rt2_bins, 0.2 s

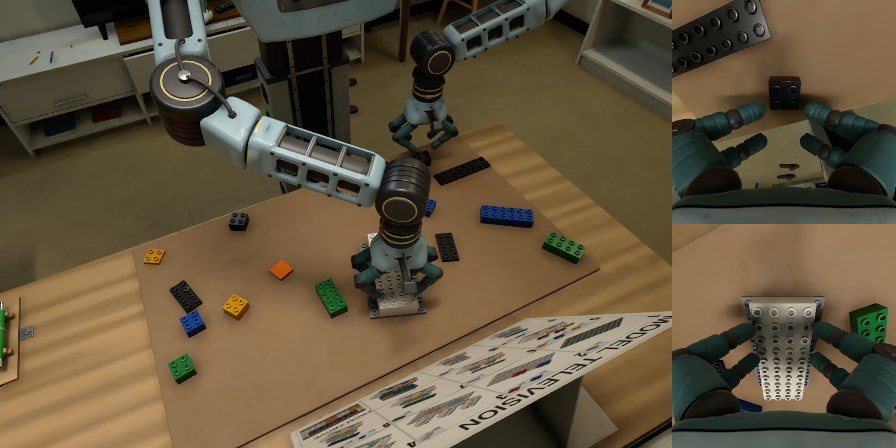R 522 -71 45, 0 0 -100, -30 -95 0, 54, tips 19 -34 118, 19 36 118, -19 36 118, -19 -35 118. L 219 155 34, 0 0 -100, -28 -96 0, 33, tips 19 25 109, 19 -25 109, -19 -25 109, -19 25 109. Base. Camera 879 -294 682, -62 22 -75, 39 92 -5

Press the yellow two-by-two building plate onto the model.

0 116 110 136 128 128 126 131 128 128 128 128 127 128 128 127 128 128 128 128 128 128 128 128 128 128 181 128 128 128 128 128 128 128 128 128 128 128 128 128 128 128
